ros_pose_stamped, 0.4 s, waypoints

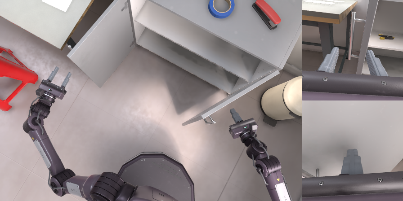R 593 -87 707, 58 64 -50, 74 -67 0, 0. L 366 703 696, 99 9 -14, 10 -100 0, 56. Camera 302 186 1913, 12 7 -99, 49 -87 0
right_pose: {position: {x: 0.5933, y: -0.0871, z: 0.7075}, orientation: {x: -0.792, y: -0.353, z: -0.455, w: 0.203}}
right_gripper: {position: 0.0000}
left_pose: {position: {x: 0.3661, y: 0.7032, z: 0.6958}, orientation: {x: -0.755, y: -0.037, z: -0.655, w: 0.030}}
left_gripper: {position: 0.0559}

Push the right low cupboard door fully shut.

right_pose: {position: {x: 0.5941, y: -0.0869, z: 0.7069}, orientation: {x: -0.792, y: -0.352, z: -0.455, w: 0.203}}
left_pose: {position: {x: 0.3610, y: 0.6989, z: 0.6963}, orientation: {x: -0.752, y: -0.045, z: -0.657, w: 0.039}}
left_gripper: {position: 0.0703}
